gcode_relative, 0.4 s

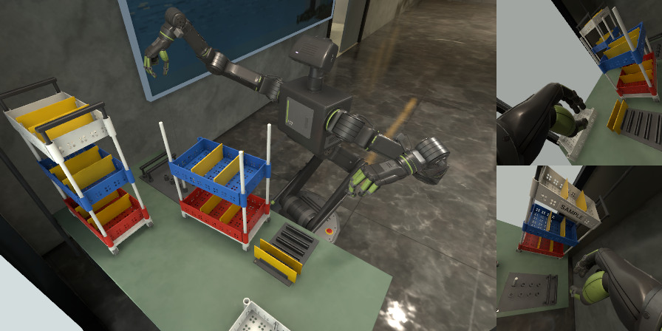R 540 -396 574, 2 -4 -100, 99 -16 3, 25, tips 15 27 124, 23 67 126, 6 67 125, -10 40 66, -22 39 59. L 281 451 402, 35 -17 -92, -83 41 -39, 16, tips 15 -31 124, 24 -63 126, 6 -62 125, -10 -41 66, -21 -39 60. Base. Camera 875 739 1002, -43 -63 -64, -82 58 -2

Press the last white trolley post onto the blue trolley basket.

T1 G91 G1 X1.2 Y3.2 Z-6.5 A0.0 B0.1 C1.0 S25.0
T2 G91 G1 X0.1 Y0.5 Z-0.3 A0.0 B0.0 C0.0 S16.4
M100 (base) 0.0 0.1 0.1
